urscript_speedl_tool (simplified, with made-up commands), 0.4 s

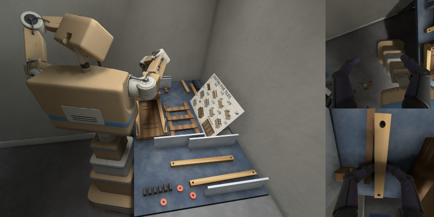R -104 797 1051, 0 100 1, 23 0 -97, 19, tips 0 -17 145, 0 18 146. L -507 529 1022, 0 100 0, 99 0 -12, 100, tips 0 59 146, 0 -58 147. Base. Camera 821, 1 68 74, 100 -2 0

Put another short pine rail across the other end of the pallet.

right: speedl(in_tool([-0.001, 0.000, -0.098, 0.00, 0.00, 0.00]), a=5)
right: rq_move(246)
right: set_thumb([0.000, 0.000, 0.000])
right: set_index([0.000, 0.000, 0.000])
left: speedl(in_tool([0.000, 0.000, 0.000, 0.00, 0.00, 0.00]), a=5)
left: rq_move(53)
left: set_thumb([0.000, 0.000, 0.000])
left: set_index([0.000, 0.000, 0.000])
set_base([0.000, 0.000, 0.000])
